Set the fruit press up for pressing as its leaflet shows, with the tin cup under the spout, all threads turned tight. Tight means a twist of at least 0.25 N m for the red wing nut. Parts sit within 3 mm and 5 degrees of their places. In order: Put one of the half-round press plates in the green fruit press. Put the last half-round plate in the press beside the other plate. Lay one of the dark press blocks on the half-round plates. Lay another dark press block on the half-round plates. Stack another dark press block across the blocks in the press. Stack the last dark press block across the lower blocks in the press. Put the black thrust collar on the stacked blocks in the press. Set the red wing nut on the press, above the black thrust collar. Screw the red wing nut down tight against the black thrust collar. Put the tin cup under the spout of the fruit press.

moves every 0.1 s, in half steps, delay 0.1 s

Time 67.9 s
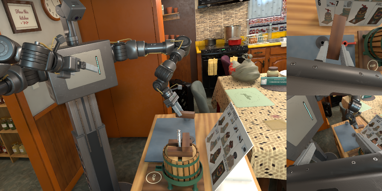C521 R437540445538546580591493460110e354542381 L539636510545585474450500414031e555544557

L484464440498540501500
L484464440498540501500
L483464441498540501500
L481464442500540500500
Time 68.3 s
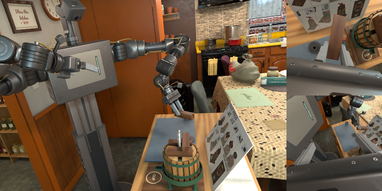C521 R437540445538546580591493460110e354542381 L536628497536586462428500431031e554542563

L478462441500540500500
L476462438500540500500
L476462438500540500500
L475460439498540501500
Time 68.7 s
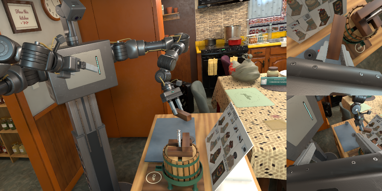C521 R437540445538546580591493460110e354542381 L532621485524586454411500454031e555539561

L472460438498540501500
L470460439499540498500
L466460436499538498500
L464462431498538501500e500476448
